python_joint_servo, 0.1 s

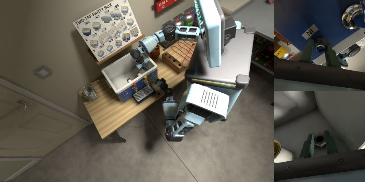R joints 96 10 -99 63 116 -96 -91, 443 -47 160, -53 3 -85, -51 -81 29, 26. L joints 22 27 -63 121 -54 -37 18, 387 -14 157, 85 -53 -2, 32 49 81, 29. Torso joints 497. Base. Camera 122 549 1079, 33 -36 -87, -89 -42 -16
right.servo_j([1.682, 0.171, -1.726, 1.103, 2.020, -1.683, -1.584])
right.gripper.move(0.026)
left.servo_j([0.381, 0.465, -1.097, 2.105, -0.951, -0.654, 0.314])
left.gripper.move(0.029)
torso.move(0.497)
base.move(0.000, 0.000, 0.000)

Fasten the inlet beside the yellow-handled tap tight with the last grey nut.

right.servo_j([1.682, 0.171, -1.725, 1.103, 2.021, -1.684, -1.584])
right.gripper.move(0.000)
left.servo_j([0.269, 0.403, -0.976, 2.104, -0.913, -0.553, 0.634])
